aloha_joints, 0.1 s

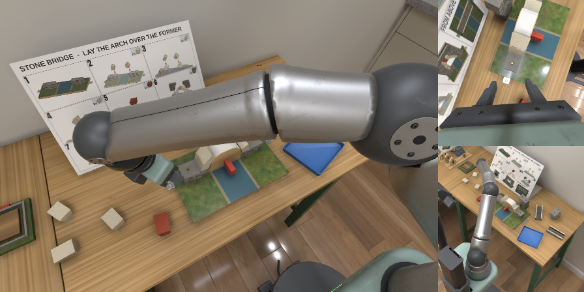R joints -26 46 29 73 -39 80 -54, 527 351 108, 12 -34 -93, -91 -42 4, 62. Torso joints 457. Camera 247 386 598, 48 -29 -82, -48 -88 3
[-0.460, 0.805, 0.502, 1.267, -0.683, 1.400, -0.942, 0.56, 0.457]

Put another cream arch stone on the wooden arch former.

[-0.516, 0.849, 0.542, 1.216, -0.730, 1.358, -1.075, 0.56, 0.457]
